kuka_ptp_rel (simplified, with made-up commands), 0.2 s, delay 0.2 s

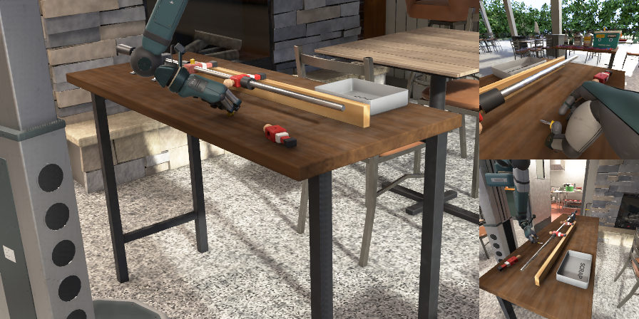R joints 48 93 116 -84 56, 341 -262 18, 67 -1 -74, 0 -100 2, 7, tips 18 31 105, 18 63 106, 7 43 71. Torso joints 900. Base. Camera -785 -1286 442, 70 62 -34, 65 -76 -6

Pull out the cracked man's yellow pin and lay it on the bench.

PTP_REL {A1 -2.94, A2 -6.47, A3 5.97, A4 0.29, A5 -9.48}
GRIP(12.1)
